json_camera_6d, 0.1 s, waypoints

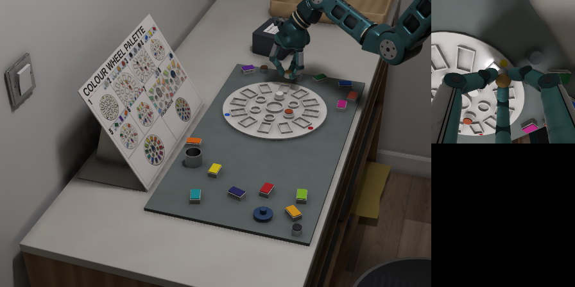R 212 -211 2089, -4 80 60, 100 5 0, 19, tips 0 -17 152, 15 9 152, -16 9 152. Base. Camera 1121, -3 -81 -58
{"arm": {"position": [0.212, -0.211, 2.089], "rotation": [0.030, -0.601, 0.799, 0.999, 0.051, 0.001], "gripper": 0.019, "thumb": [0.000, -0.017, 0.152], "index": [0.015, 0.009, 0.152], "middle": [-0.016, 0.009, 0.152]}, "base": [0.000, 0.000, 0.000]}

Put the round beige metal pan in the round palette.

{"arm": {"position": [0.214, -0.184, 2.049], "rotation": [-0.109, -0.590, 0.800, 0.991, 0.000, 0.134], "gripper": 0.005, "thumb": [0.000, -0.010, 0.149], "index": [0.006, 0.004, 0.147], "middle": [-0.006, 0.003, 0.147]}, "base": [0.001, 0.000, 0.000]}
